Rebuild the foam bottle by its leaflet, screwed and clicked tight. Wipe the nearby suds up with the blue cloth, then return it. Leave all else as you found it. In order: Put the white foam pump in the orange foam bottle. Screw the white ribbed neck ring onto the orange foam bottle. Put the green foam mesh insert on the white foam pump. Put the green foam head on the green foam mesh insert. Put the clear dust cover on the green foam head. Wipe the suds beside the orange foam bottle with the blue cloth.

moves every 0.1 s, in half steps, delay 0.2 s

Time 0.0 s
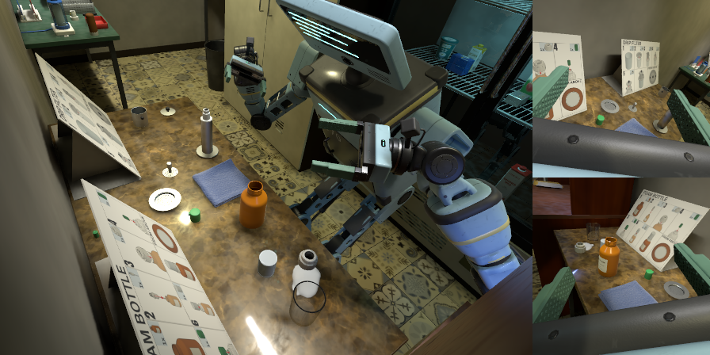C542 R497611475508508401407464490110e516679546 L533582369403506522521487597110e636630328

hold
R500496500e501494508 L500496500
R500484500e505478522 L502484501e497488500
R502470501e507462529 L502468501e497476500
R502458501499500502500e504450529 L502456501499500502500e499462502
R500448500e497442529 L502448501e498452499
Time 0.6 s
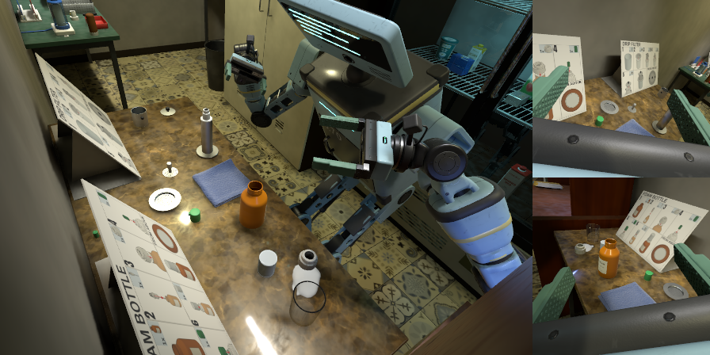C542 R497608475508508401407464490110e516674550 L533578370403506522521487597110e635627328

R500448500e496442523 L502448501e497452500
R502454501e503448515 L500454500e499460502
R502456501e507452514 L500456500e497462503
R500458500e508452512 L502458501500500500500e497464503
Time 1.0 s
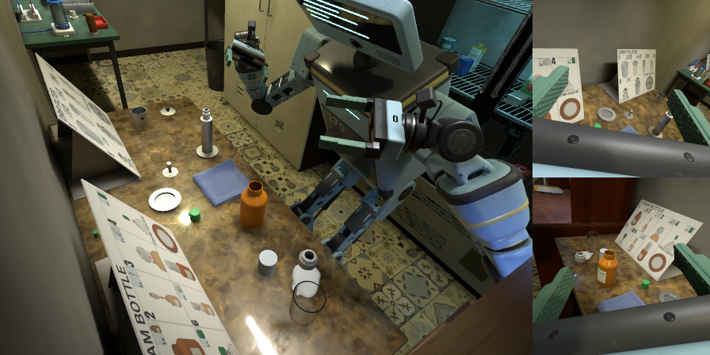C542 R497596475508507401407464490110e516661555 L534567370403506522521487597110e635617328

R500460500e509452510 L502458501e499466504
R500458500499500502500e509452510 L500460500e499464504
R500458500e509450510 L500460500e501464506
R500462500e513452513 L500462500e499466507
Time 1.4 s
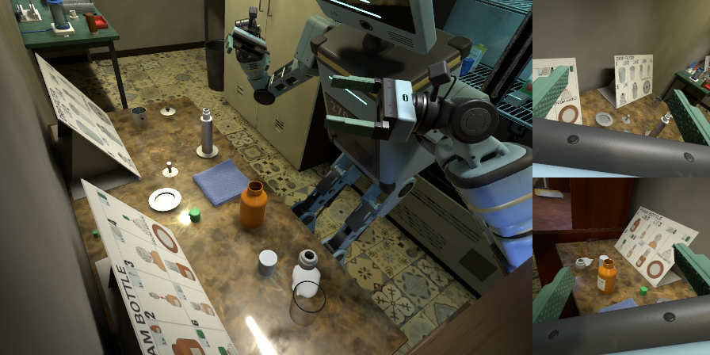C542 R498587475508507401408463490110e517650558 L534557370403505522522488597110e634608329

R500464500e514450514 L498464499e498470509
R497472500501500498500e520454514 L497472497e501474511
R496488499503500497500e525464513 L497488497501500498500e504484514
R497502497e518482513 L494502498e501498508
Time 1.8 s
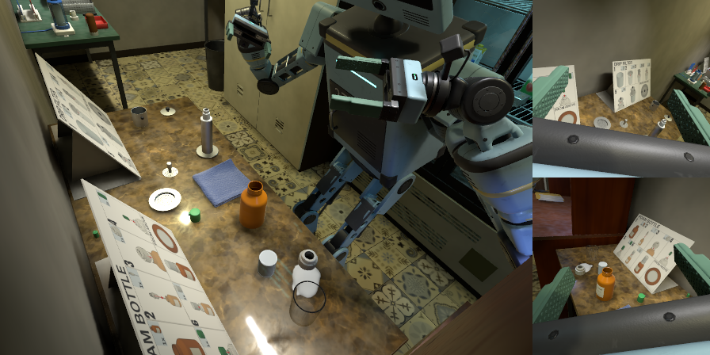C542 R497579475508507401408463490110e520640561 L534549370403505522522487597110e634601331

L496506499e499502502
Le497500497
hold
hold
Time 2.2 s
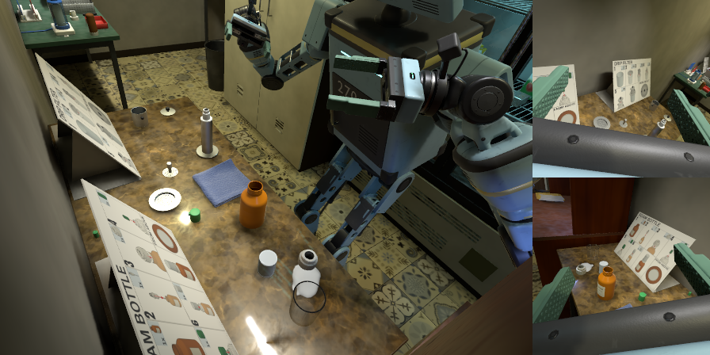C542 R497579475508508401407464489110e523638563 L533550369403506522522487597110e634601332

R497500500501504498500
R494504501504506495495
R490510500506510492500
R484516497510516491494
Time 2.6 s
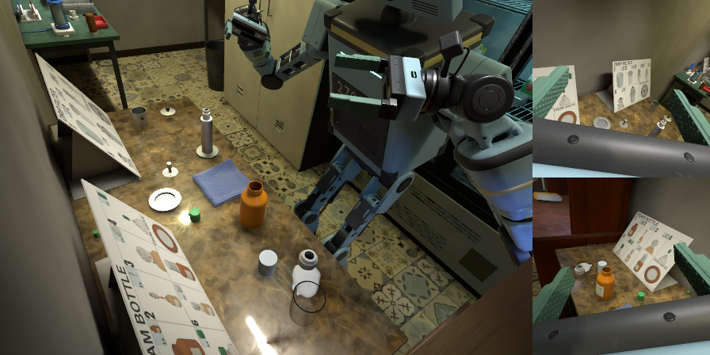C542 R496580475506509401406466491106e523637563 L533550370403506522521487597110e634601331

R478522495514520486500
R474528494516524484495
R473530495517526483500
R474528497518528481495
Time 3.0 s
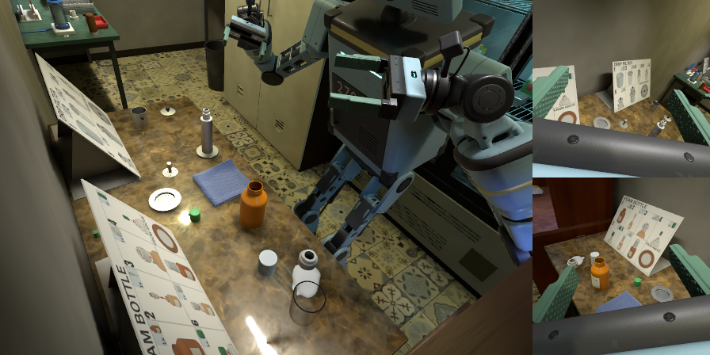C542 R492585474493519402403476503095e523634568 L533549370403506522521487597110e634601331

R474530497517528483500
R473530498517526483494
R473530498518526481500
R473530498518526481495
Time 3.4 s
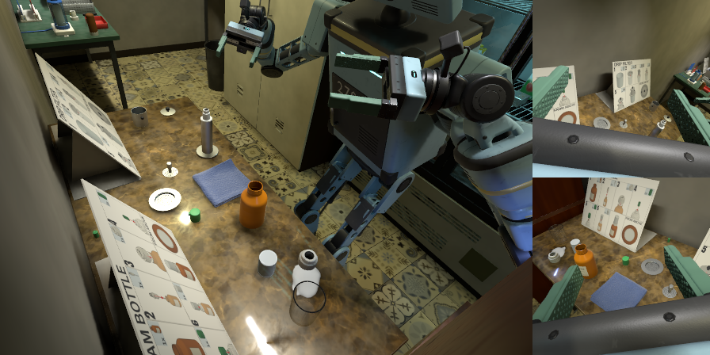C542 R486592473477534409403488520084e521627573 L533549370403506522521487597110e634601331

R473530498517526483500e474476494
R474530500517526483495
R476530498517526483500
R477530499518526481495
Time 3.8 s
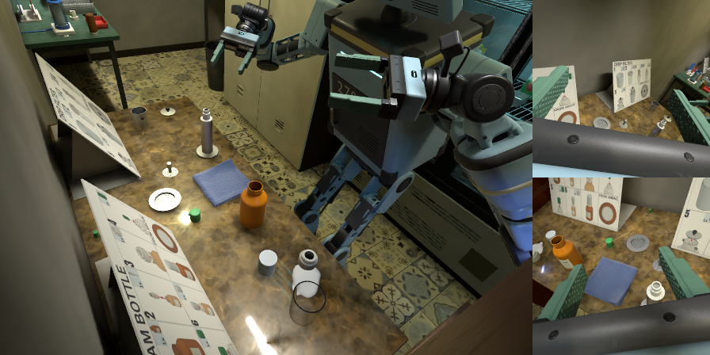C542 R480598473465549420408497539074e515621572 L533549370403506522521487597110e634601332

R476528501518528481500
R476530501517526483495
R477530499517526483500
R478528498518526481494
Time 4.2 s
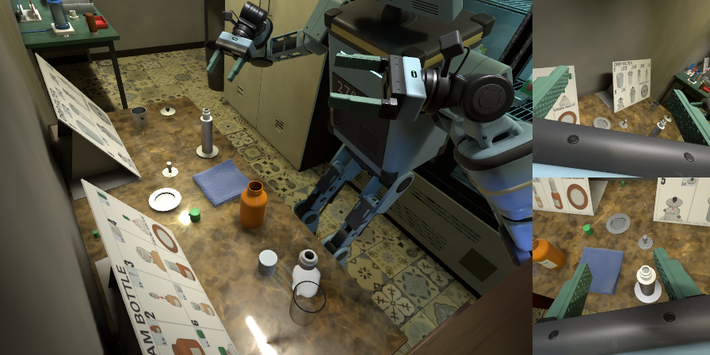C542 R474605473458564436418503557064e507618567 L533549370403506522521487597110e634601332

R477528499518526481500
R479530501518526481495
R480530502517526483500
R482528500517526483495e473476470
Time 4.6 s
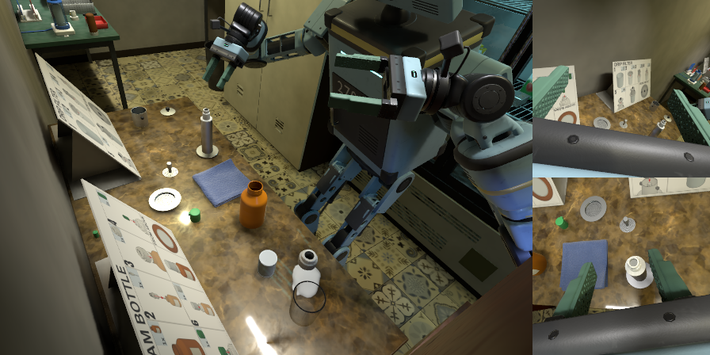C542 R469612472457578455431504573053e500616558 L533549370403506522521487597110e634601332

R482526500517526483500e469464477
R480524502517524483500e474468478
R486522501513518487500e481478479
R490512500509514492497e489482485
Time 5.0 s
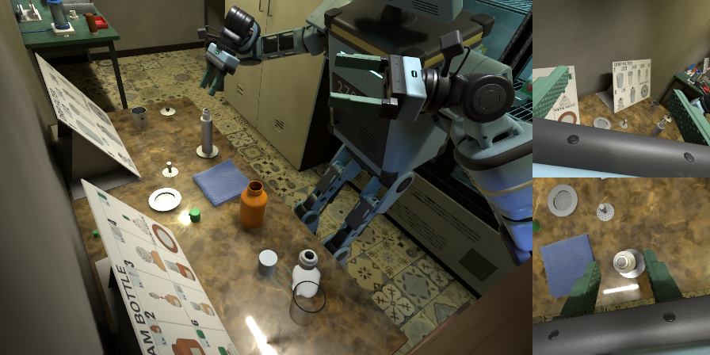C542 R465618473461588474447502585048e494611552 L533550370403506522521487597110e634601332

R494510501505508494500e492488494
R497504500503504497500e494488501
R499504502e497494500
hold
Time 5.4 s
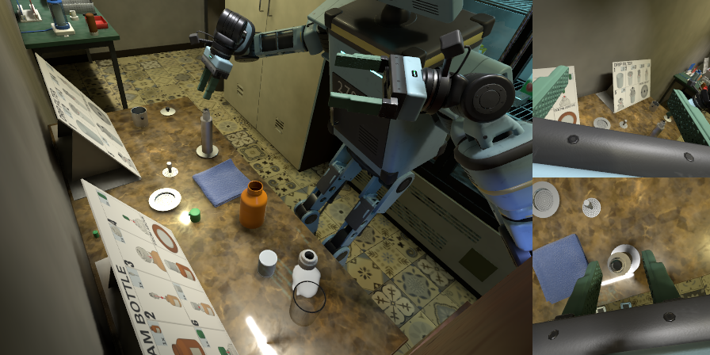C542 R464621473464591481454500589045e492608550 L533550370403506522521487597110e634601332

hold
hold
R504514493e501496506
R507530488500500500496e501494508
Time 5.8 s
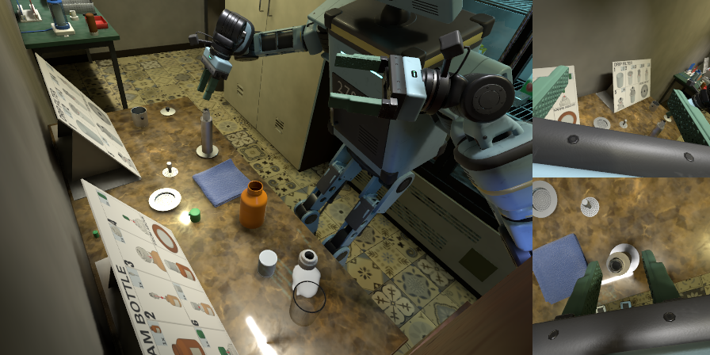C542 R463620473464591481454500589045e492607550 L533549370403506522521487597110e634601332

R507540488e503502505
R507544488
R504544493
R503540497500500500496
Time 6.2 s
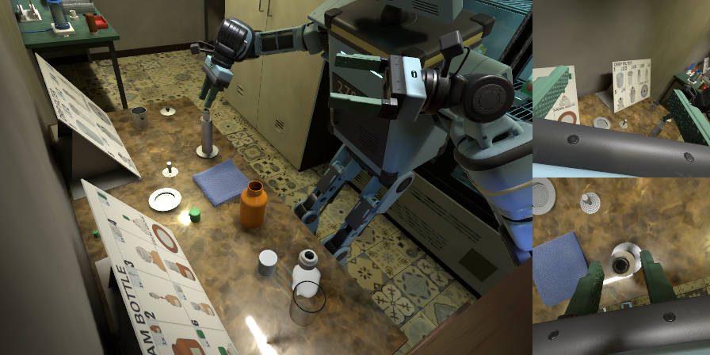C542 R465628470464591482454500589041e493608551 L533549370403506522521487597110e634601332

R500536500
R500530500
R499516502
R500504500
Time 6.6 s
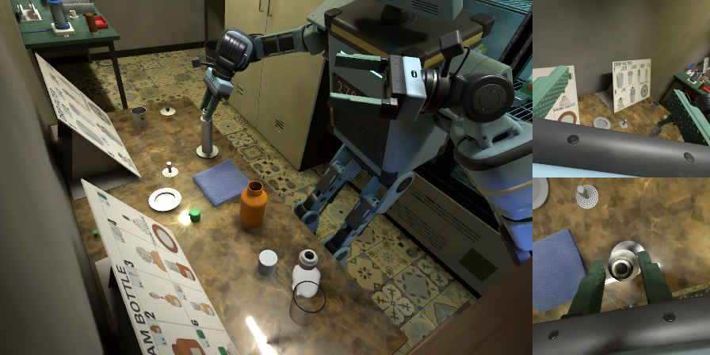C542 R465636470464591482454500589037e495611552 L533549370403506522522487597110e634601332

R500500500
R500500500500500500497
hold
R500500500500500500497
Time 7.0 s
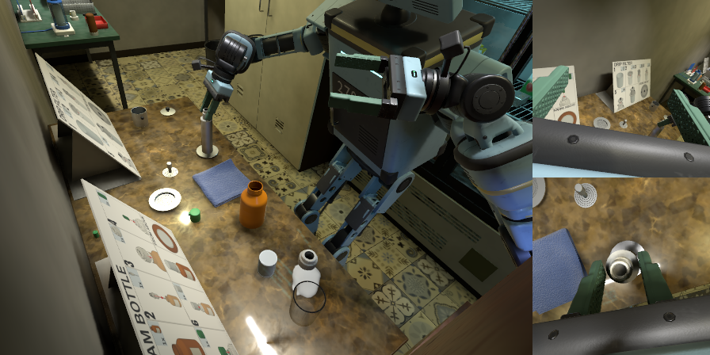C542 R465637470464591482454500589035e495611552 L533549370403506522521487597110e634601332

hold
R500500500500500500497
hold
R500500500500500500497
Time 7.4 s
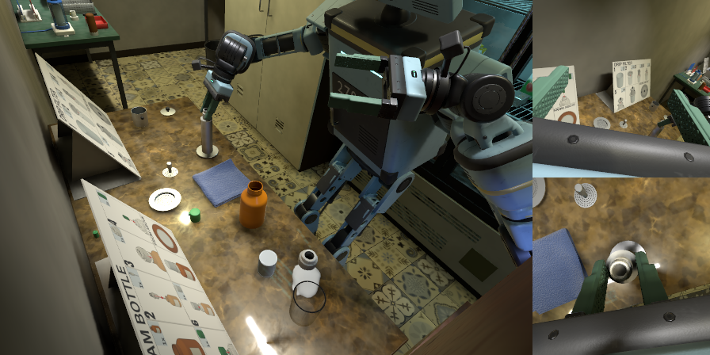C542 R465637470464591482454500589029e495611552 L533549370403506522521487597110e634601332

hold
R500500500500500500497
hold
R500500500500500500497
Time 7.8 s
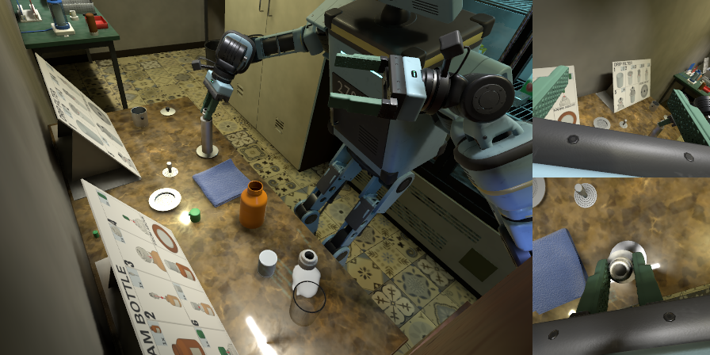C542 R465637470464591482454500589024e495611552 L533549370403506522521487597110e634601332

hold
R500500500500500500497
R500500500500500500497
R500500500500500500497
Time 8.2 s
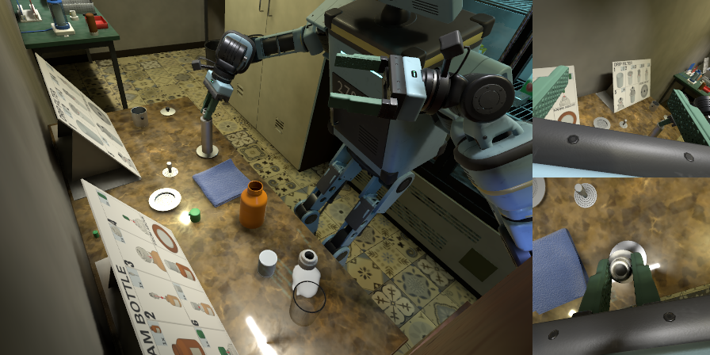C542 R465637470464591482454500589022e495611552 L533549370403506522521487597110e634601332

R500500500500500500497
R500500500500500500497
R500496500500500500497
R500482500500500500497
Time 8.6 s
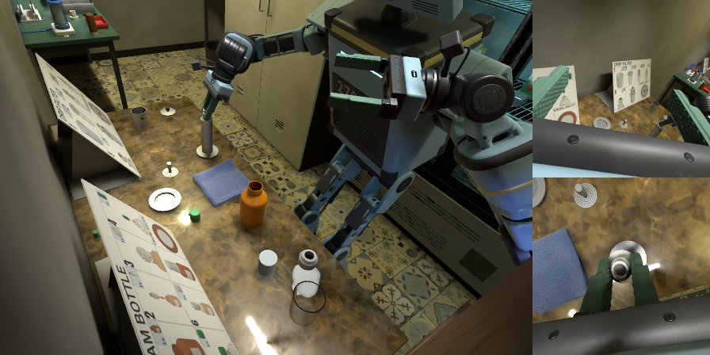C542 R465637470464591482454500589020e495611552 L533549370403506522521487597110e634601332

R501464498500500500497
R501438498500500500497
R500414500500500500497e476454488
R500400500500500500497e471424494
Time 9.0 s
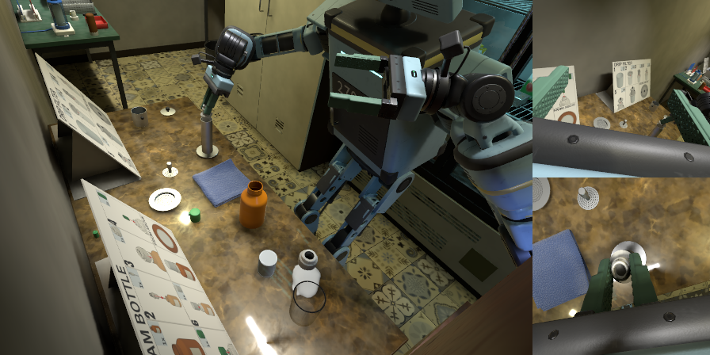C542 R465629470464591481454500589019e493608551 L533549370403506522521487597110e634601332

R500396500500500500497e473406498
R505396494498500499497e478402492
R513404485500500497497e482406485
R530430457500494500497e483416468
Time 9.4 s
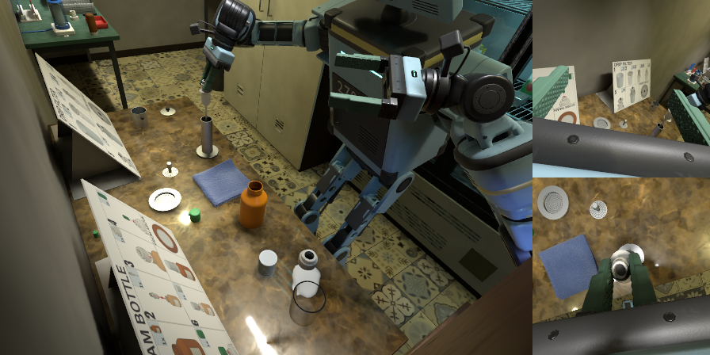C542 R466606469463591481454500589018e487590549 L533549370403506522521487597110e634601332

R549462429500488500497e484428450
R557488415500488500497e485448433
R558500411500488500497e487472422
R560506409498488499500
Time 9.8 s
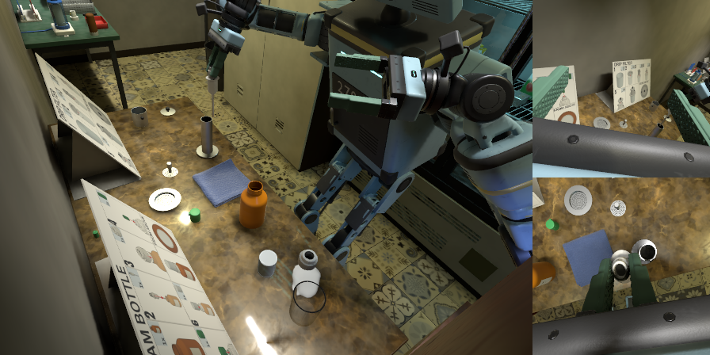C542 R475596456465591479448500586018e484574539 L533549370403506522521487597110e634601332

R561506411498488499497
R561506411500488500500e499480413
R560504412500488500497e507466417
R560504412500488500500e512476414
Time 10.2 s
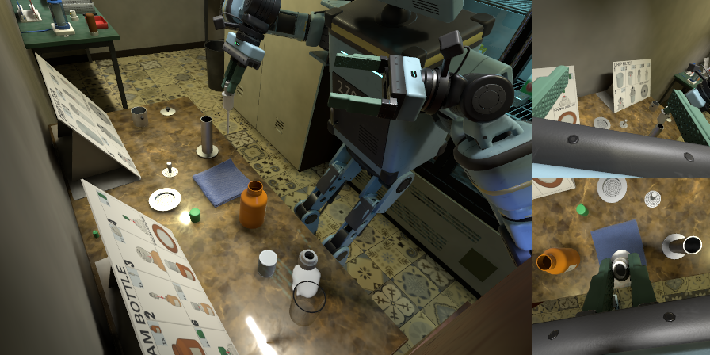C542 R488598436467591476441500581018e483570519 L533549370403506522521487597110e635601332

R560504415498488499500e516488412
R555506421498488499497
R546504432499490502500
R531500453499494502500
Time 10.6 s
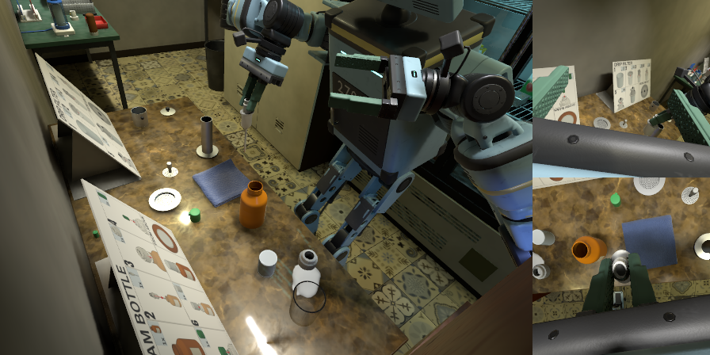C542 R502599417470592473434500575018e486567500 L533550370403506522521487597110e634601332

R518500476500496500500
R508500491498498499497
hold
hold
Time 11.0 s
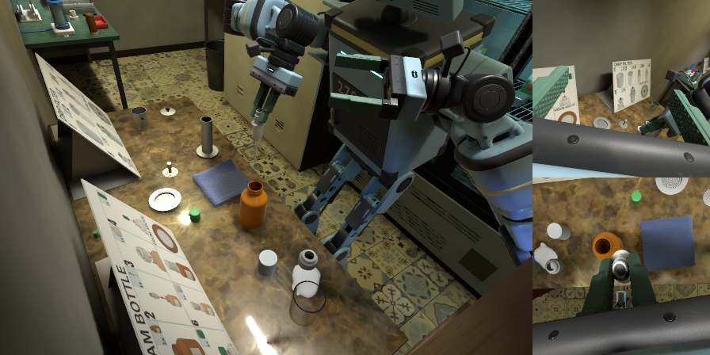C542 R506599411471591472431500573017e489566493 L533549370403506522521487597110e634601332

hold
R501504483
R504506464499500502500
R505508450
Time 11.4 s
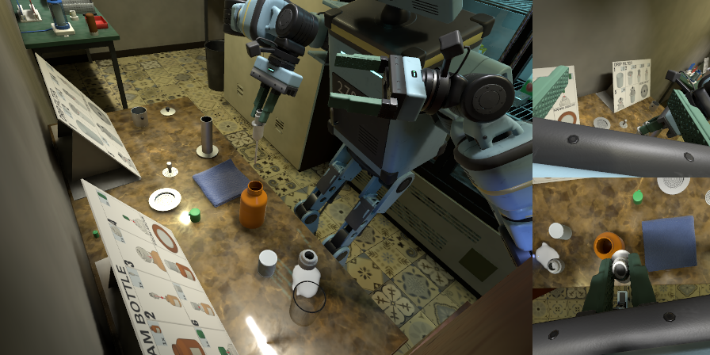C542 R506599409471591472431501573017e489567492 L533549370403506522522487597110e634601332

R506510443500500503500
R507522448
R505538460499500502500
R501558480 L500500500
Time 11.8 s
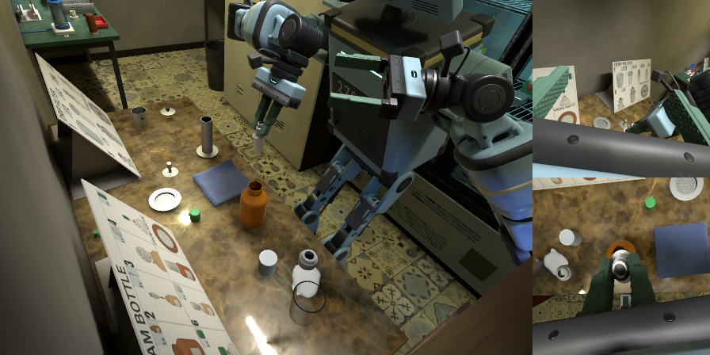C542 R508602398469591472431499573017e493567482 L533549369403506522521487597110e634601332

R499574494
R498572499
R499564502
R499552502
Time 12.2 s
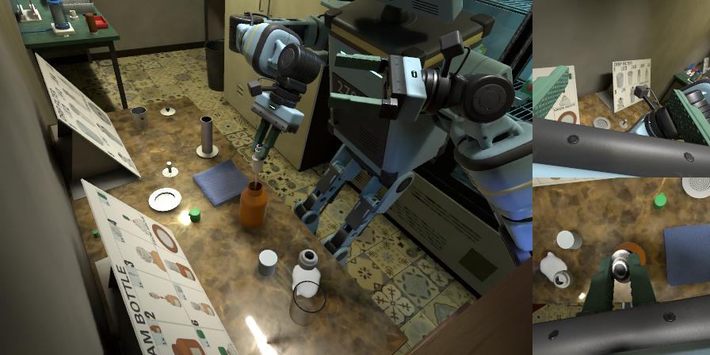C542 R508617395469591471431500573017e494575481 L533549370403506522521487597110e635601332

R500542500
R500536500
R500536500
R500538500
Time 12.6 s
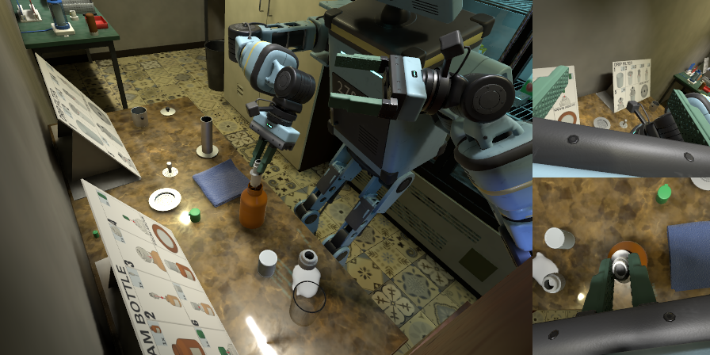C542 R508628395469591471431500573017e493581481 L533549369403506522521487597110e635601332

R500536500
R500528500
R500520500
R500516500
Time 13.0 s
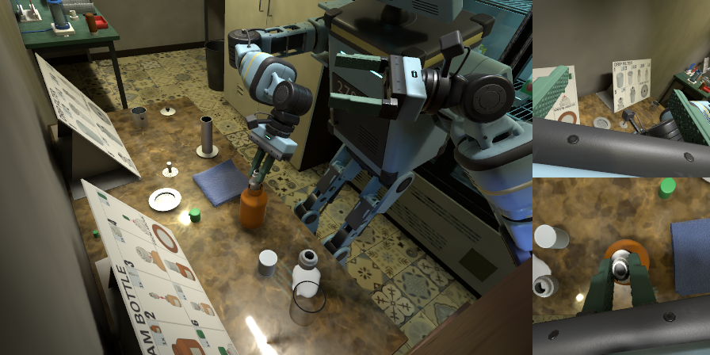C542 R508635395469591471431500573017e493585481 L533549369403506522521487597110e635601332

R500516500
hold
hold
hold
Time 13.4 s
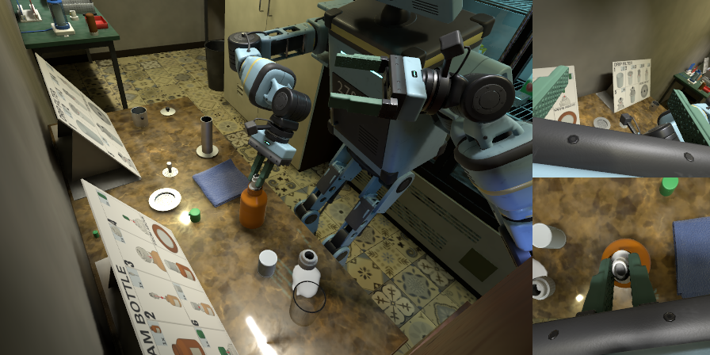C542 R508637395469591471431500573017e494586482 L533549370403506522521487597110e635601332

R500502500500500500522 L500506500501498496500
L501516498501496493497
L503532497502494488500
L503550497505492481494
